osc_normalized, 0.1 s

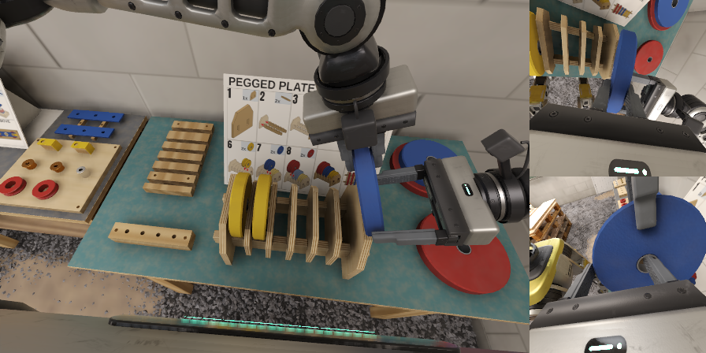R 282 -154 269, 4 91 -42, 100 -4 0, 85. L 329 -123 323, -2 -40 -91, -3 -91 40, 26. Base. Head 4 56. Camera 112 5 588, 56 4 -83, 7 -100 0

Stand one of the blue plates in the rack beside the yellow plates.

[0.030, -0.094, 0.002, -0.041, 0.015, -0.014, -0.54, 0.000, 0.040, -0.005, 0.033, 0.005, 0.000, 1.00, 0.000, 0.000, 0.000, 0.000, 0.000]
